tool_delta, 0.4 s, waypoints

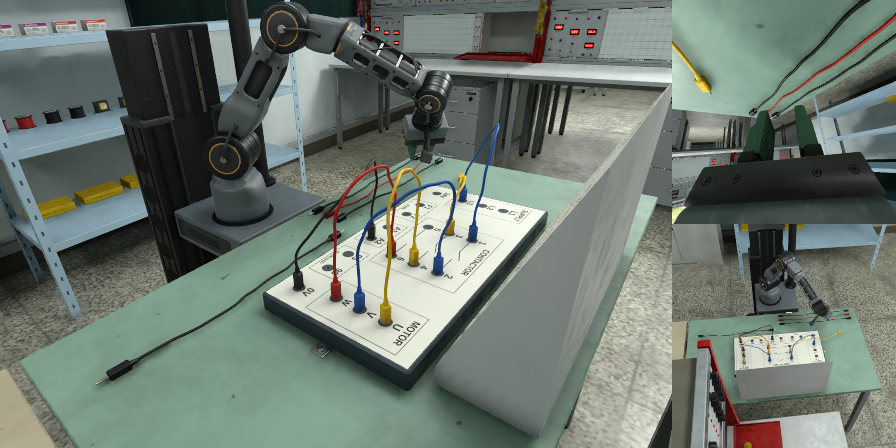R 195 338 1036, -4 85 53, -100 0 -7, 28. Base. Camera 431, -2 46 89, 100 5 0

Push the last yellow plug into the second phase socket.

R550404516528463530500 B500500500
